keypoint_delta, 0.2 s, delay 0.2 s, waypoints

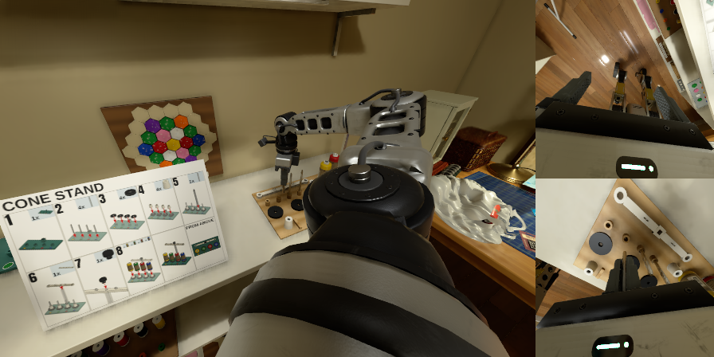R 59 421 577, 0 100 0, 24 0 97, 7. L -334 230 -102, 0 100 0, 41 0 91, 110. Base. Head -66 35. Camera 538, 0 58 81, 100 0 0

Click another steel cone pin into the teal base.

R517488488501501505499501492 L500500500 B500500500 E501500
